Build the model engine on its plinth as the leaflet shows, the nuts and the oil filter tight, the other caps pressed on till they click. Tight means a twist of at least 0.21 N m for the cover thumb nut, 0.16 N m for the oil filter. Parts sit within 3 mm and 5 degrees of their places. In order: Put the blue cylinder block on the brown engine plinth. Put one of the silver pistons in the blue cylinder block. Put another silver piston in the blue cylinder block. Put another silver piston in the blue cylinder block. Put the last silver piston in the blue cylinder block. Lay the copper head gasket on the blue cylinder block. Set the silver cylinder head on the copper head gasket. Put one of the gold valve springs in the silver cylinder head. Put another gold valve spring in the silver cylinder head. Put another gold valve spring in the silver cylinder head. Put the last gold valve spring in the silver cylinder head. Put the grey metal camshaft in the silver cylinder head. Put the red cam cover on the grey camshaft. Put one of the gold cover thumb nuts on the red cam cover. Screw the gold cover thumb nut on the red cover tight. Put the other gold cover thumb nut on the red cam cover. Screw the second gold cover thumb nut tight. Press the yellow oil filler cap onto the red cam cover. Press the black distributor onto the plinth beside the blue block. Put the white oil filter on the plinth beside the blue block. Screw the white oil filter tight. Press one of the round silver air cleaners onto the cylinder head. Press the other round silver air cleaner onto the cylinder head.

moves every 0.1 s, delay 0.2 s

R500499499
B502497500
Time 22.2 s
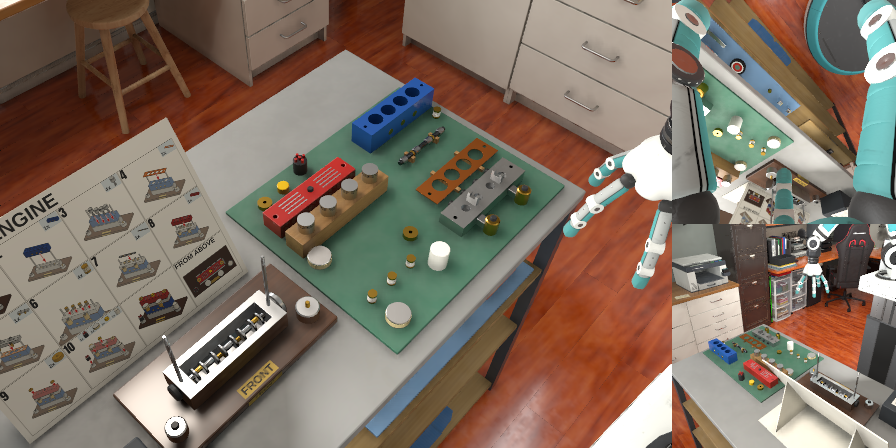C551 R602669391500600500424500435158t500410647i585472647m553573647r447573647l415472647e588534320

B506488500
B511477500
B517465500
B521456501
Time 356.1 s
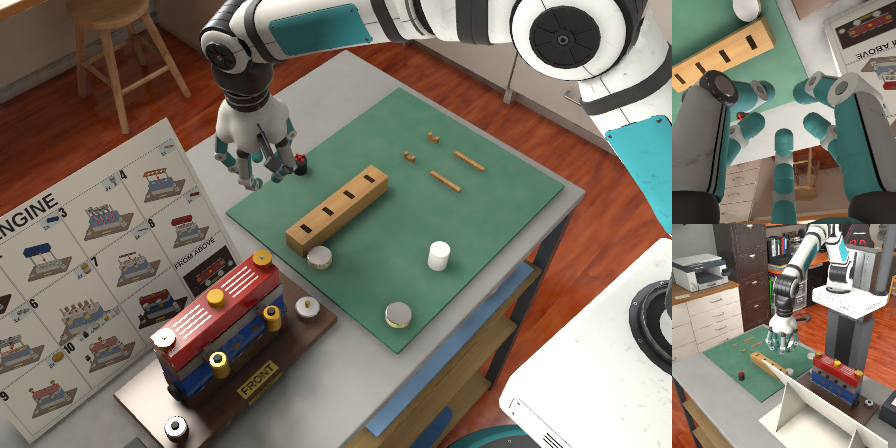C551 R474683435505599509419499558036t500474647i525492646m515521646r485521647l475492647e554581383

R515519558504511500500
R515524556504511500500
R514528552504510500500
R512533543503508500500
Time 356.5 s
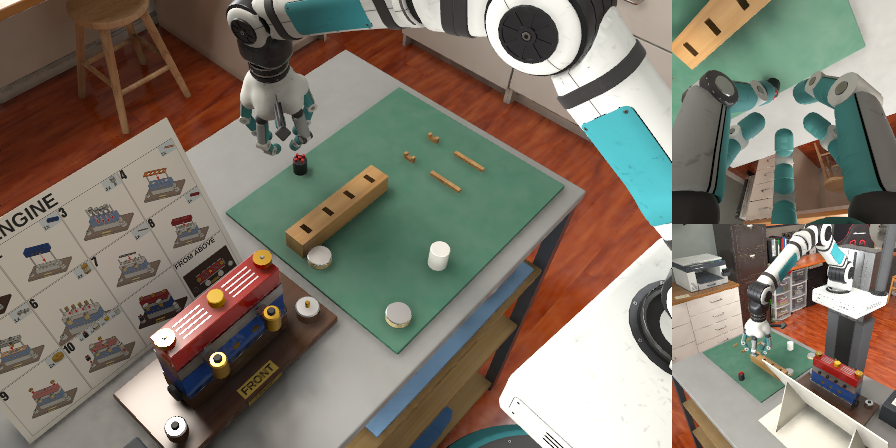C551 R480692460507599513429496571036t500474647i525492646m515521646r485521647l475492647e551591395

R509535533502505501500
R506530519502504501500
R503521507
R502510501501501500500
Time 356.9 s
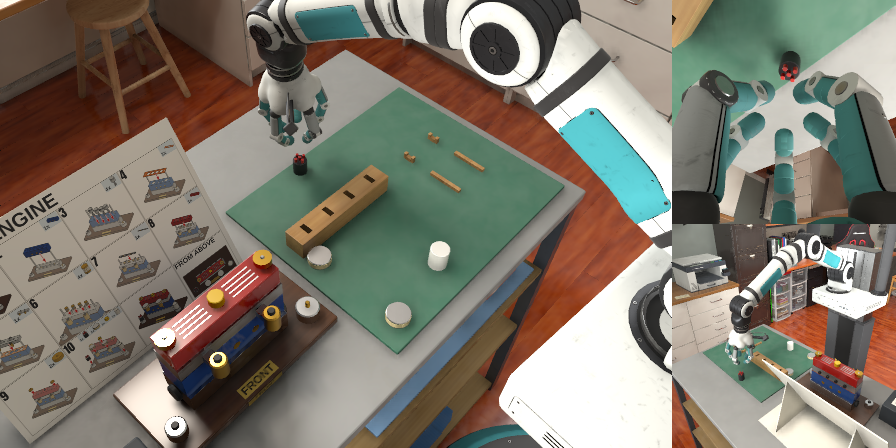C551 R484706475508599515436494577036t500474647i525492646m515521646r485521647l475492647e549603404

hold
hold
hold
R501507500501496500500
R501517500501492501500
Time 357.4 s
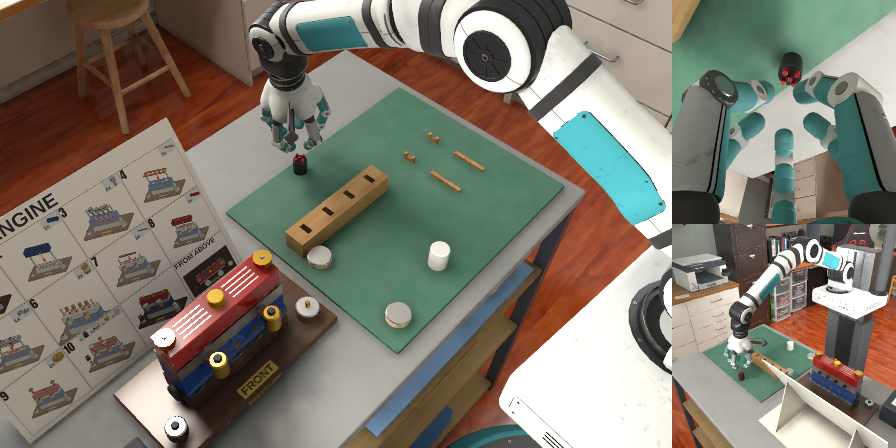C551 R484709475508598515437493577036t500474647i525492646m515521646r485521647l475492647e549605404

R501525499500490500500
R501527500500490500500
R501525500500493501500
R501520500
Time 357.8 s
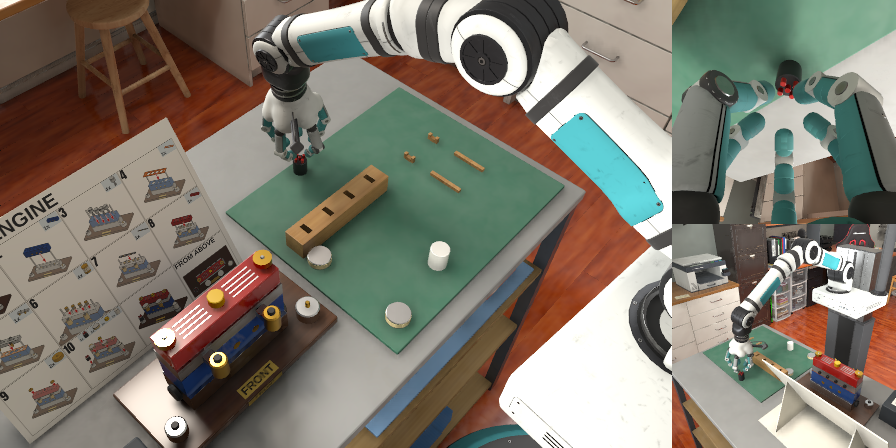C551 R484717475507598517429493570036t500474647i525492646m515521646r485521647l475492647e547608406

R502514500500500500500
R502510500
R501505500
hold
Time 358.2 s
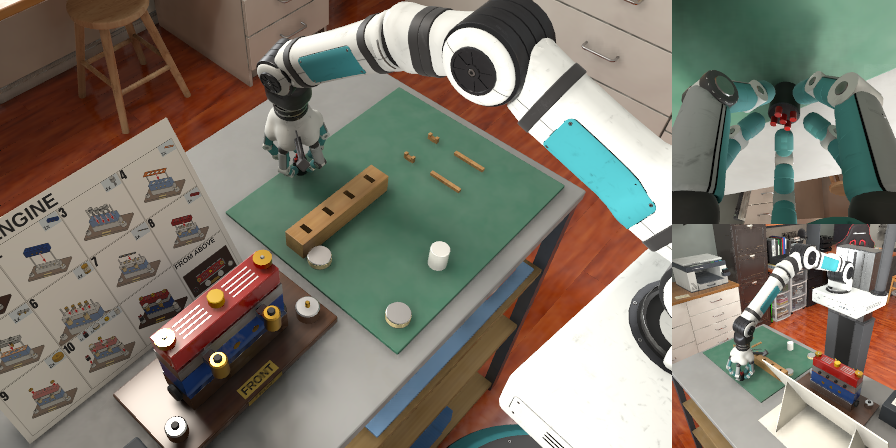C551 R484726476506598517426493567036t500474647i525492646m515521646r485521647l475492647e546612407

hold
Rt500502500i499500500m499499500r501499500l502501500
Rt500506500i495501500m497496500r503496500l505502500
Rt500509500i492503500m495493500r505493500l508503500
Rt500506500i490503500m494491500r506491500l508502500
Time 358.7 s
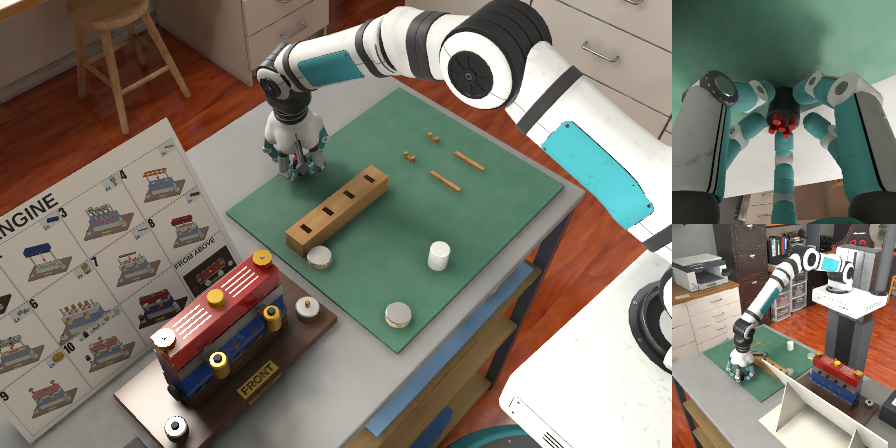C551 R483727476506598517426493567032t500476647i523492647m515520647r486520647l477493647e546613407

Rt500504500i495502500m497496500r502498500
Rt500505498i495502497m497496497r503496497l505501497
Rt500510494i489504492m493491492r508490492l512504492
Rt500514492i483506489m489485489r512485489l518506489
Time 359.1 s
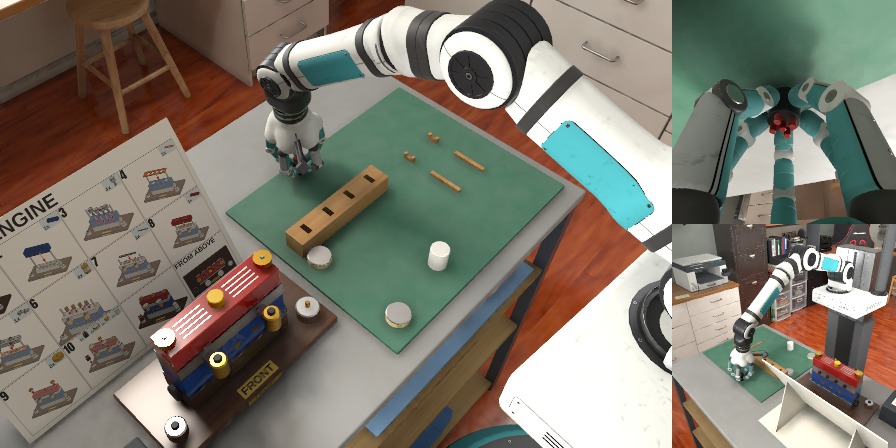C551 R483727476506598517426493567025t500480648i519493648m512517648r488517648l481494648e546613407

Rt500514492i482506489m489484489r512484489l518506489
Rt500513493
hold
hold
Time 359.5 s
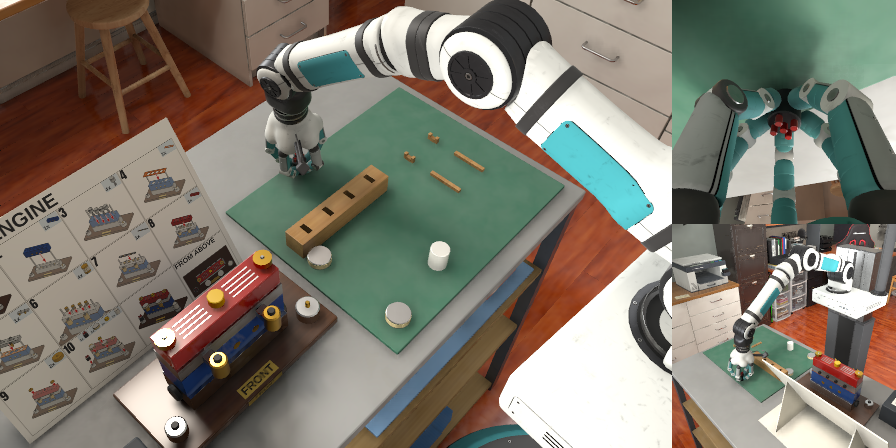C551 R483727476506598517426493567022t500482647i519494646m512516646r489516647l482495646e546613407

R501488499
R501475497
R499460492
R498451486500499500500
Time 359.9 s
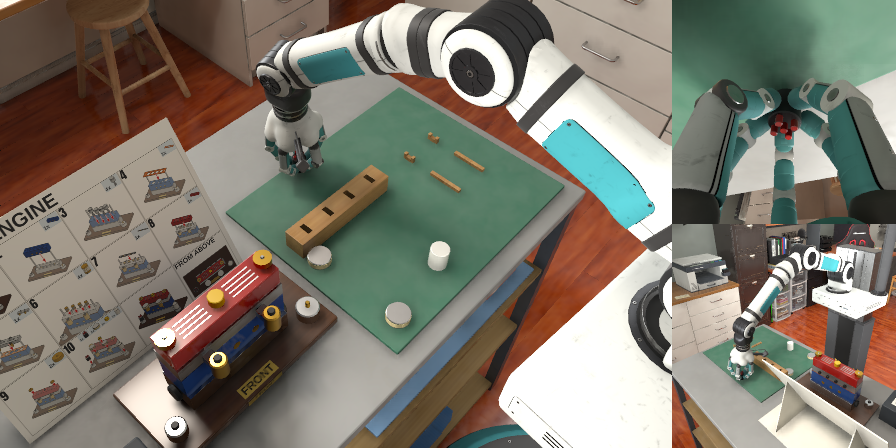C551 R483720475506598517426493567022t500482647i519494646m512516646r489516647l482495646e547609406

R495446476
R492447467500498500500
R489452459
R487457454499498500500
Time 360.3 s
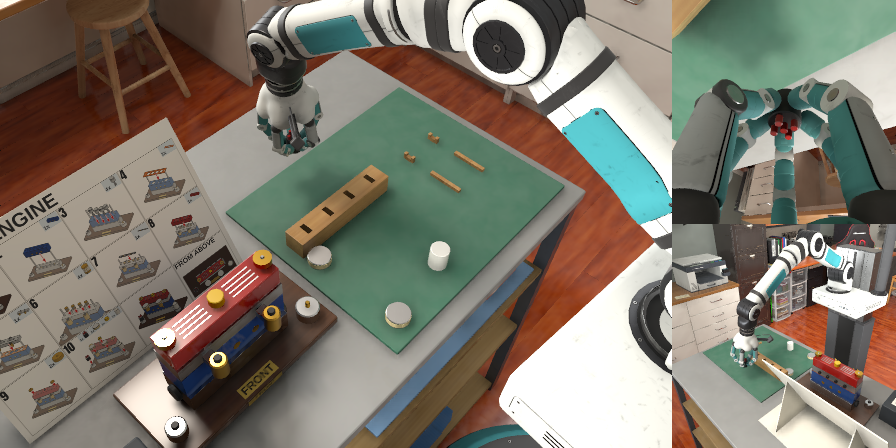C551 R480698463505598518424492565022t500482647i519494646m512516646r489516647l482495646e550595397

R486463450499498500500
R486467447500497500500
R485471444500497499500m488485490l516505491
R485475443499498499500
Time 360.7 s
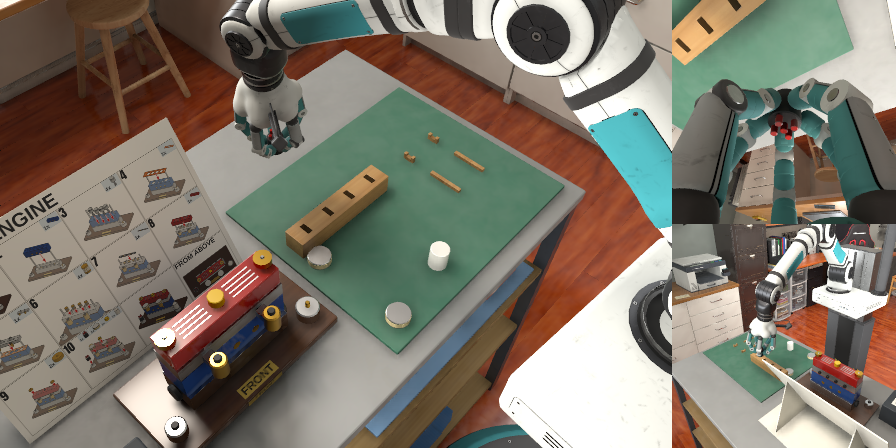C551 R474684444504598518423492563022t500482647i519494646m512516646r489516647l482495646e553583385

R484479442499498500500
R484481441499497500500
R484484440499497500500
R484487440499497500500
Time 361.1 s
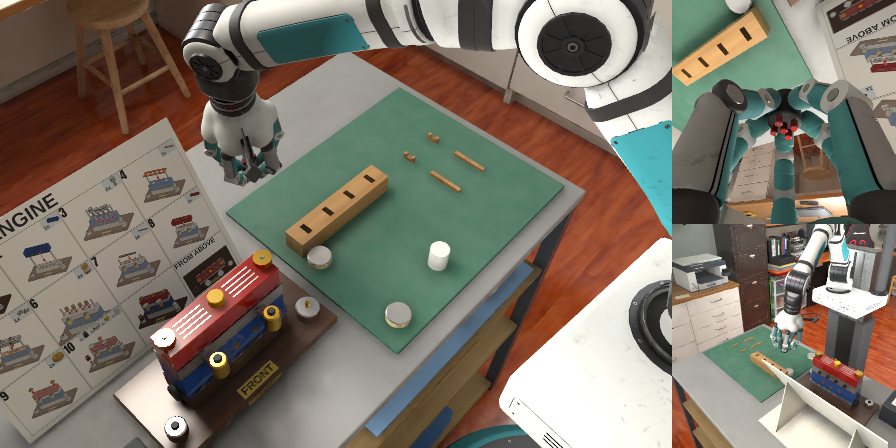C551 R467675419504598518420492560022t500482647i519494646m512516646r489516647l482495646e554577373

R483490439500497500500
R483492439500497500500
R483496439
R484499439499498500500
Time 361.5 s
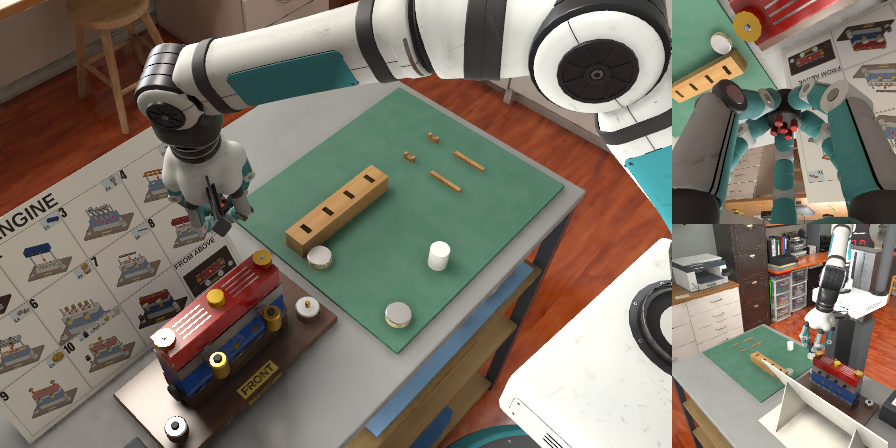C551 R458670389503598518417492556022t500482647i519494646m512516646r489516647l482495646e552576363

R484502439499497500500
R483506439500497501500
R484513440500497501500
R485519443
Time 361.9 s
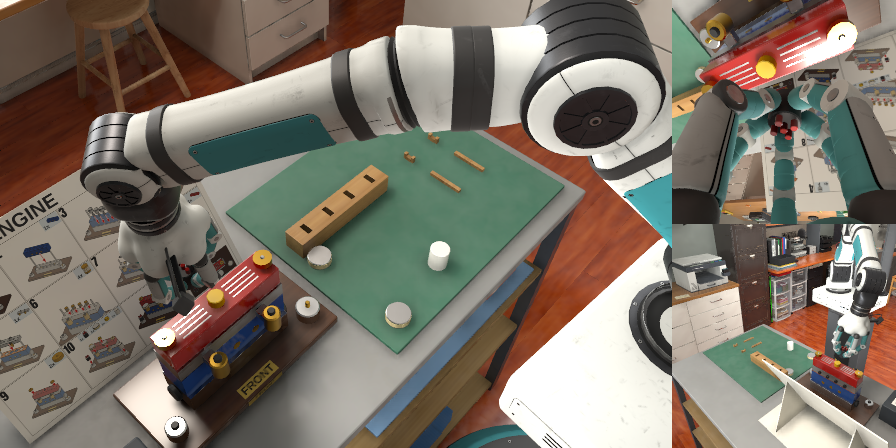C551 R451672366503598518416492553022t500482647i519494646m512516646r489516647l482495646e547580353

R487529452499499500500
R490540464
R495550480499499501500
R500556493500498501500
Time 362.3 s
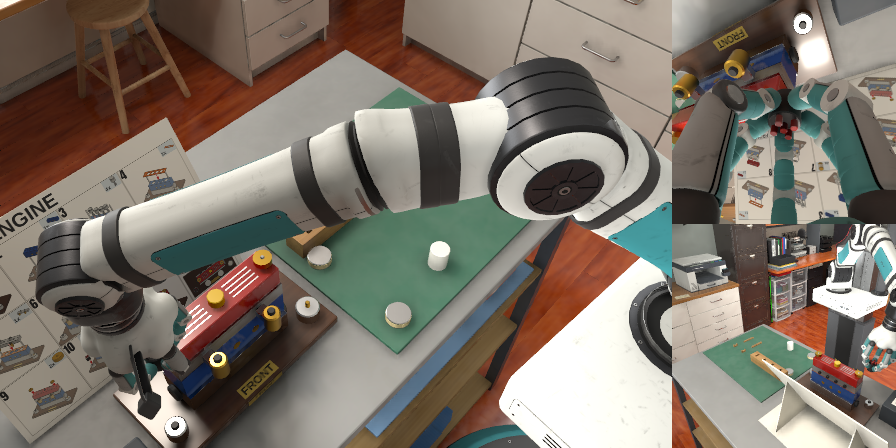C551 R444685345503598518415493551022t500482647i519494646m512516646r489516647l482495646e539589344

R502556500
R502551501
R502538501
R502524501
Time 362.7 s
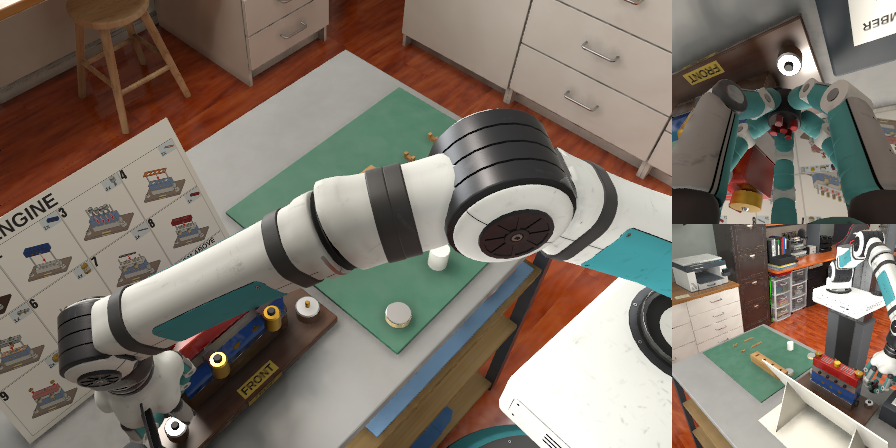C551 R444711343502598518414493550022t500482647i519494646m512516646r489516647l482495646e532599343

R502511500
hold
hold
R501498500
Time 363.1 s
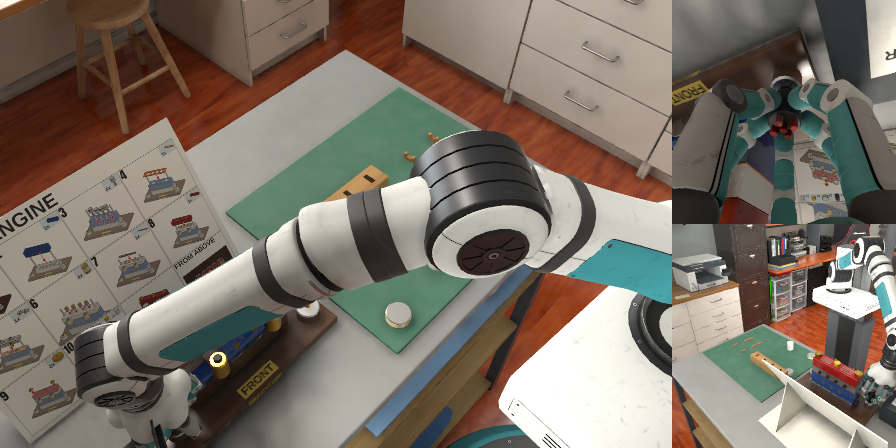C551 R444716343502598518414492550022t500482647i519494646m512516646r489516647l482495646e531602342

hold
R501500501499500500500
R502502501m487485489r512485489
R502502502499499500500
R502502501
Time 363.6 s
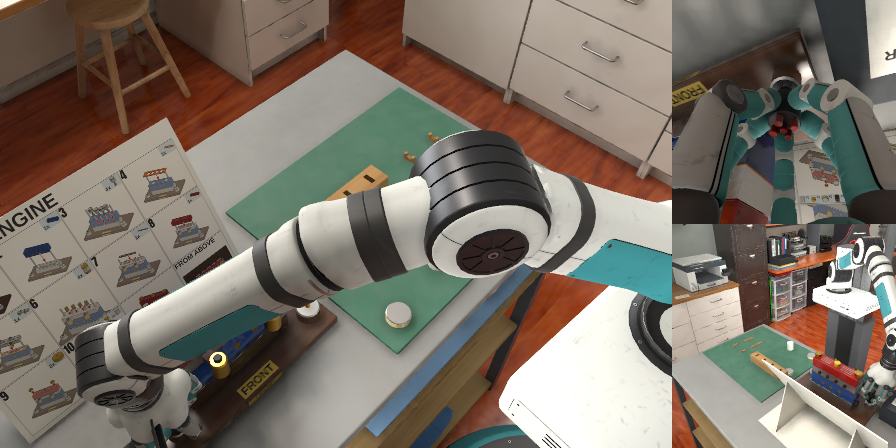C551 R444717343502598517414493550022t500482647i519494646m512516646r489516646l482495646e530602343

R501503501
R501503500
R501503500
R502505500
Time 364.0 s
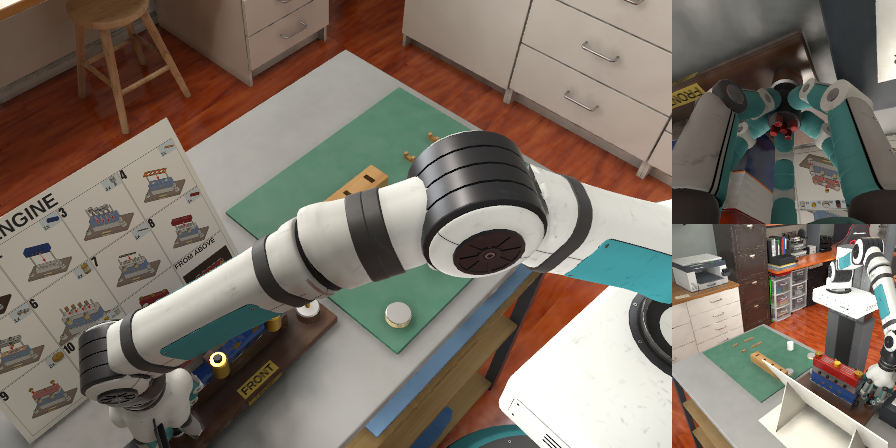C551 R444718344502599517413493549022t500482646i518494646m512516646r489516646l482495646e530603343

R502507500
R502508500
R501499500
Rm489484490r511484490l518505490
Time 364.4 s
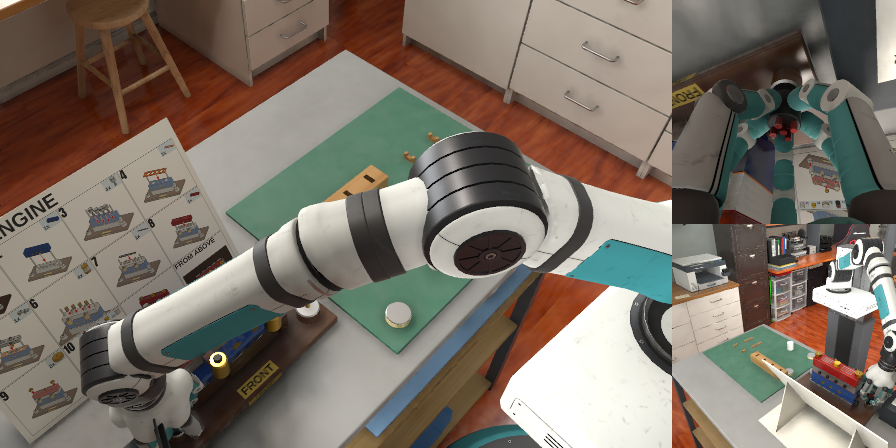C551 R444718344502599517413493549022t500482646i518494646m511517646r488516647l482495646e530603343

R501500500
hold
hold
hold
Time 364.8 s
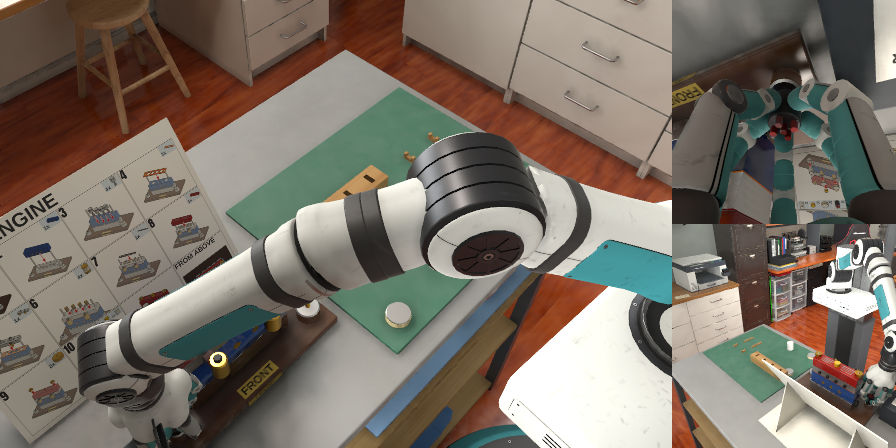C551 R444718344502599517413493549022t500482646i518494646m512516646r488516647l482495646e530603343

R502498500
R502496500
R502496500
hold
hold
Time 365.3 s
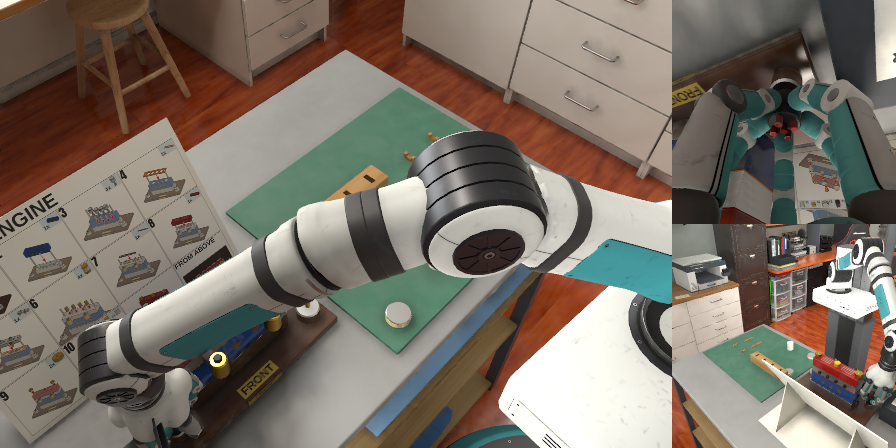C551 R444717344502599517413493549022t500482646i518494646m512516646r488516647l482495646e530603343

hold
R502499499
R502500499501501500500
R502501500
R503502501
R502502501
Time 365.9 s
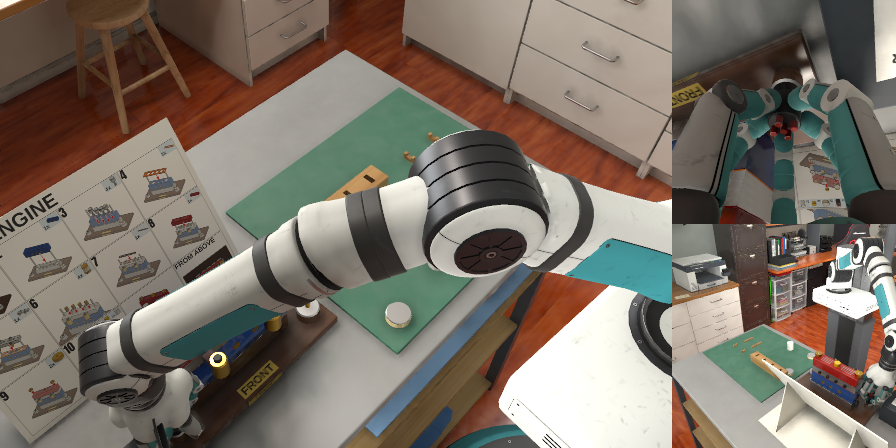C551 R444718343502598518414493550022t500482646i518494646m512516646r488516647l482495646e530603343

Ri482505490m488485490r512485490l517506490
hold
R501502500
hold
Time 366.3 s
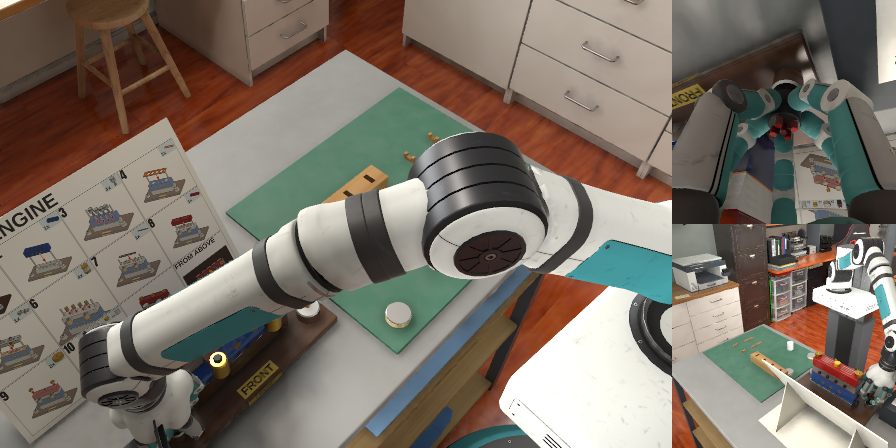C551 R444718344502598518414493550022t500482646i518494646m512516646r488516647l482495646e530603343

R501502499
hold
R502502499
hold
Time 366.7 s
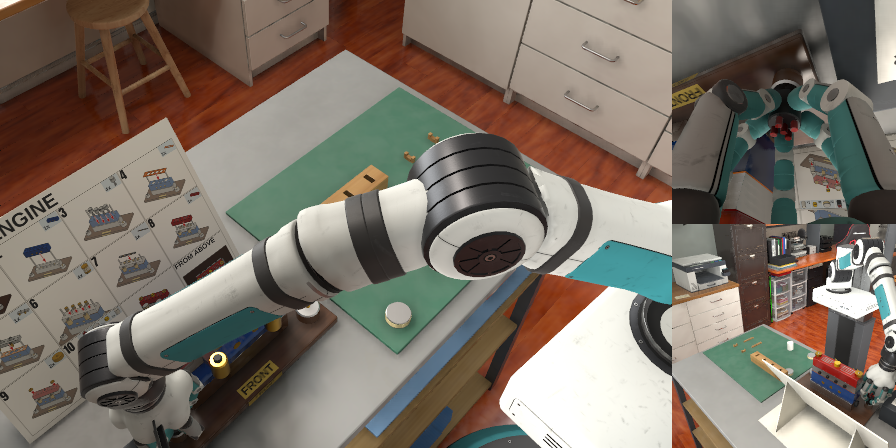C551 R444718343502598518414493550022t500482646i518494646m512516646r488516647l482495646e530603343

R503502500
hold
R503503501
hold
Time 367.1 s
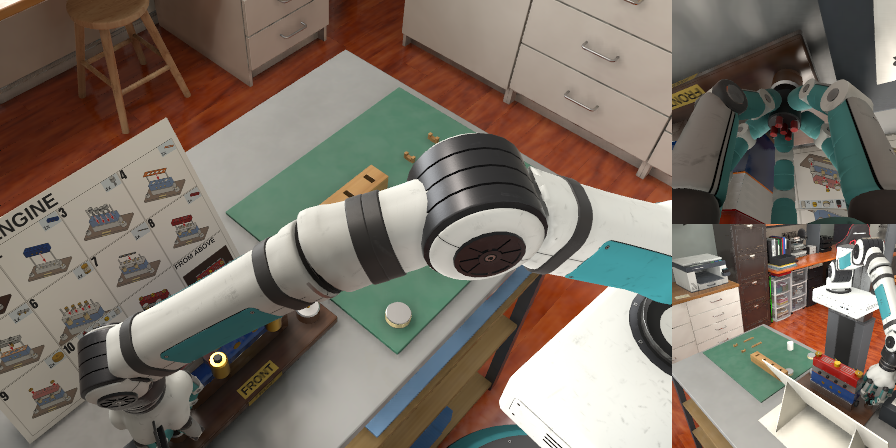C551 R444718343502598518414493550022t500482646i518494646m512517646r488516647l482495646e530603343

R502503501
hold
hold
R502504500
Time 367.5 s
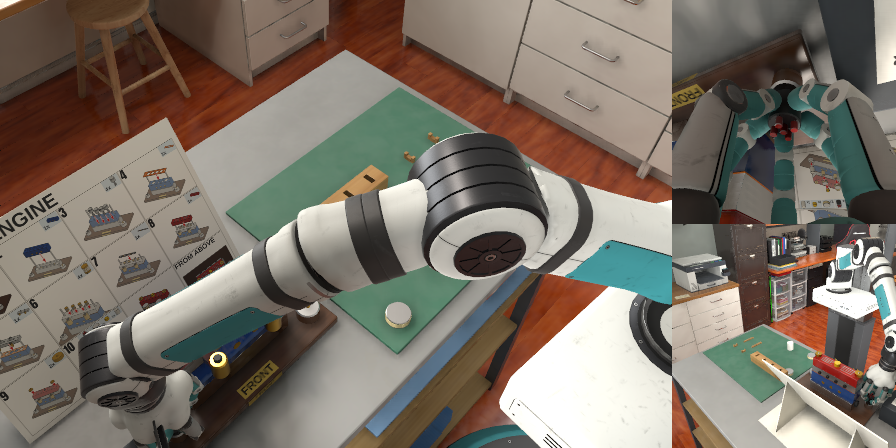C551 R444718343502598518414493550022t500482646i518494646m512517646r488516647l482495646e530603343

R502506500
R502507500
R503509500
R501499500
R502499500
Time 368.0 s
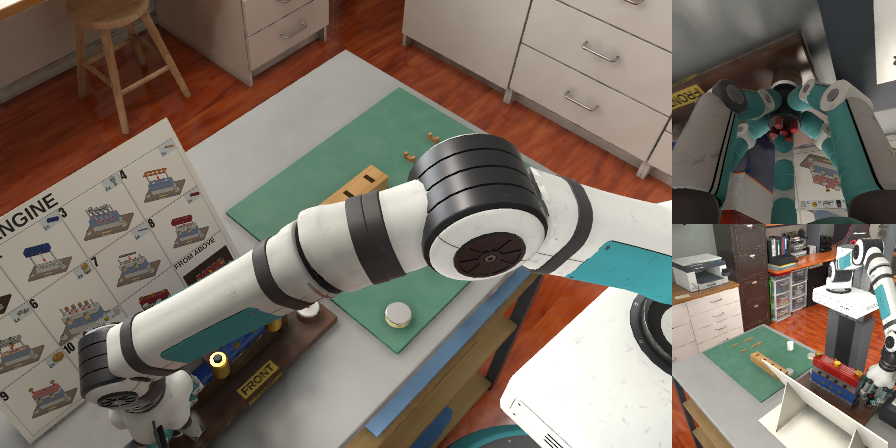C551 R444718343502598518414493550022t500483646i518494646m511517646r488516647l482495646e530604343

hold
hold
R502500501
hold
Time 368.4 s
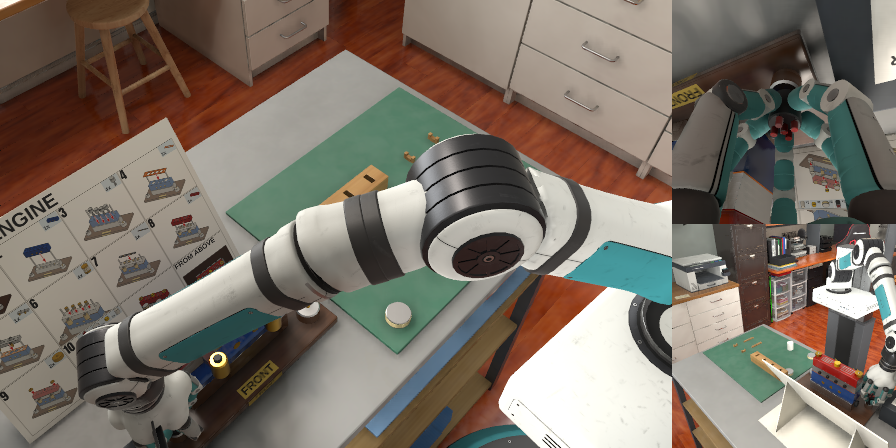C551 R444718343502598518414493550022t500482646i518494646m512517647r488516647l482495646e530603343

R503499501
R503498501
R502496501
hold
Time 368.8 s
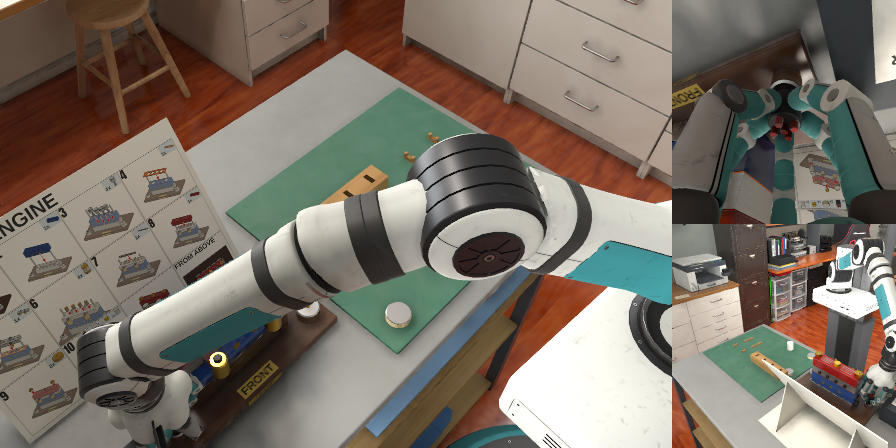C551 R444718344502598518414493550022t500482646i518494646m512517647r488516647l482495646e530603343

hold
hold
R502499499
R502501499
R501502500
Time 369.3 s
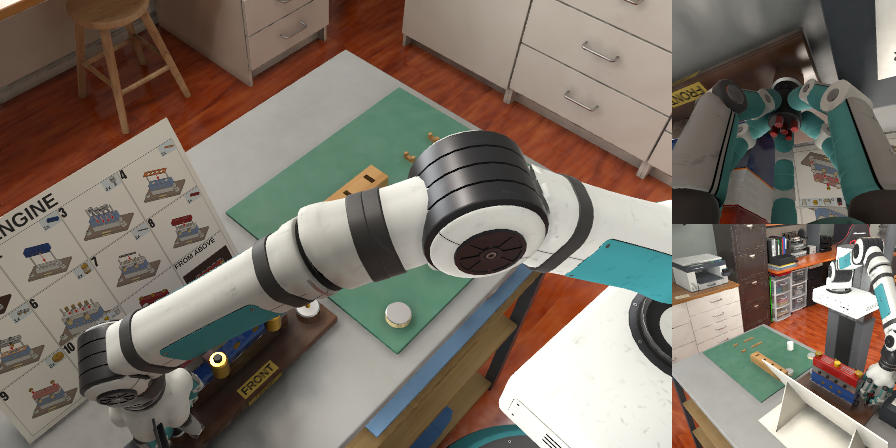C551 R444717344502598518414493550022t500482646i518494646m512517647r488516647l482495646e530603343

R502502501
R502502502
hold
R501502501
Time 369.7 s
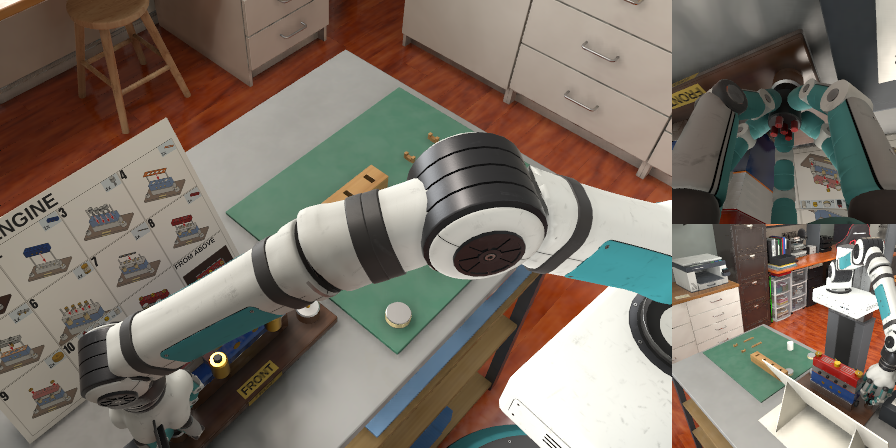C551 R444718344502598518414493550022t500482646i518494646m512517647r488516647l482495646e530603343

R500502500
hold
R501503499
R502503498
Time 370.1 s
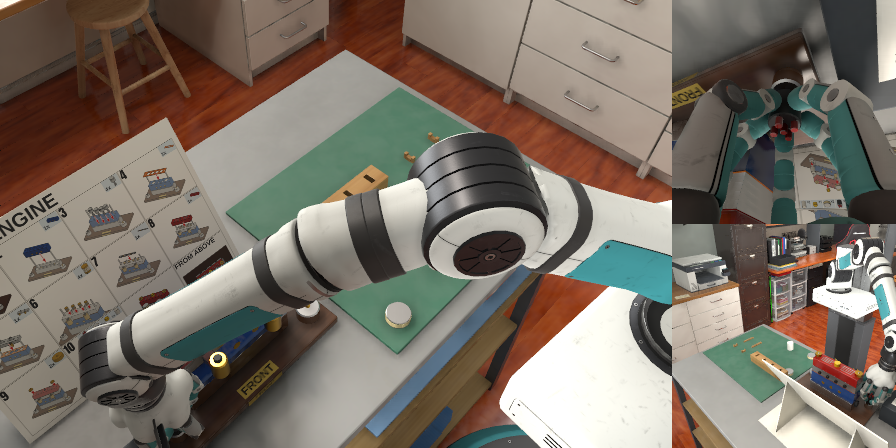C551 R444718344502598518414493550022t500482646i518494646m512517647r488516647l482495646e530603343

R503503498
hold
R504503499
R505503500
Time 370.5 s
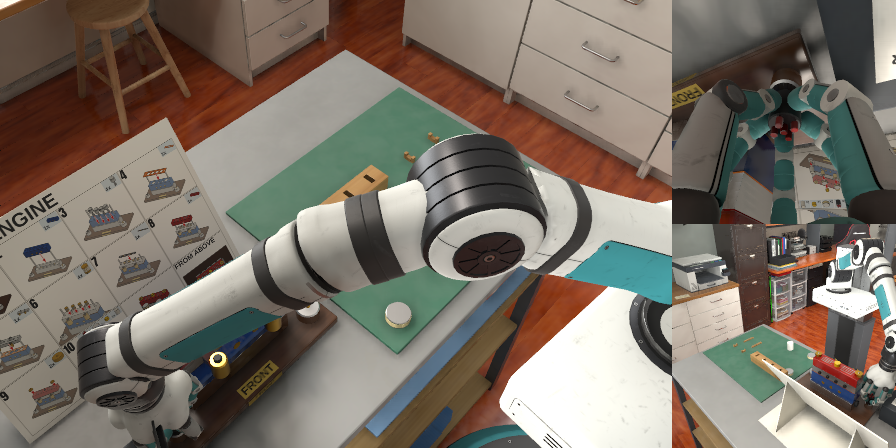C551 R444718343502598518414493550022t500482646i518495646m512517647r488516647l482495646e530603343

R504503501
R503503502
R503504502
R502504502
